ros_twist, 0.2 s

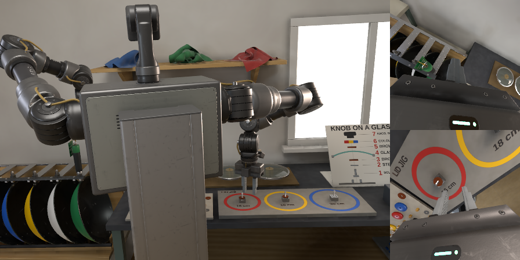R 313 -409 890, 0 0 -100, -72 -69 0, 33. L 633 200 1170, 71 0 -71, 0 -100 0, 0. Base. Camera -852 98 1497, 94 -23 -26, -25 -97 -5

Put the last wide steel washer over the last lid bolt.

right_twist: {linear: {x: 0.042, y: 0.228, z: -0.001}, angular: {x: 0.00, y: 0.00, z: 0.00}}
right_gripper: {position: 0.033}
left_twist: {linear: {x: 0.000, y: 0.000, z: 0.000}, angular: {x: 0.00, y: 0.00, z: 0.00}}
left_gripper: {position: 0.000}
cmd_vel: {linear: {x: 0.000, y: 0.000}, angular: {z: 0.00}}
